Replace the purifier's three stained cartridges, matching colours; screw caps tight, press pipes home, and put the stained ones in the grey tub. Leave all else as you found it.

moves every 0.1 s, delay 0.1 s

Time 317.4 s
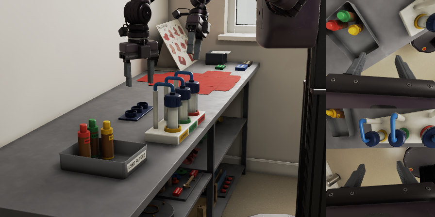C515 R526571683485591462533541585070e542490782 L482583624500600500586499550065e549492598

hold
hold
hold
hold
hold
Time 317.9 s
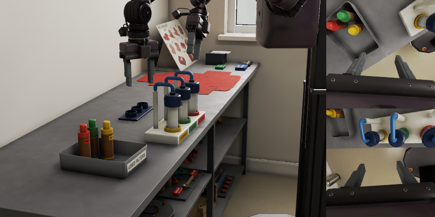C515 R526571683485591462533541585070e542490782 L482583624500600500586500550065e549492598

done
